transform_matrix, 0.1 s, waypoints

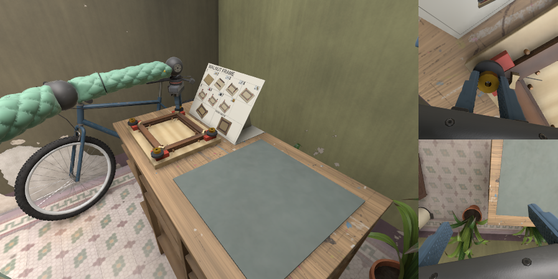R 677 -418 482, 0 0 -100, 0 100 0, 110. L 972 474 74, 0 0 -100, -88 -47 0, 27. Base. Camera 284 -330 519, 64 55 -54, 64 -77 -3
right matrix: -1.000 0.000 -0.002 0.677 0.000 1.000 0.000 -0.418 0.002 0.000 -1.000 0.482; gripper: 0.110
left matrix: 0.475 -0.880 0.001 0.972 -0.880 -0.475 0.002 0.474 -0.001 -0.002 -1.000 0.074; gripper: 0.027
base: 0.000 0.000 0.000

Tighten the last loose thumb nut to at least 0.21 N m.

right matrix: -1.000 0.000 -0.001 0.677 0.000 1.000 0.000 -0.419 0.001 0.000 -1.000 0.482
left matrix: -0.383 -0.924 0.000 0.972 -0.924 0.383 0.001 0.474 -0.001 0.000 -1.000 0.076; gripper: 0.000
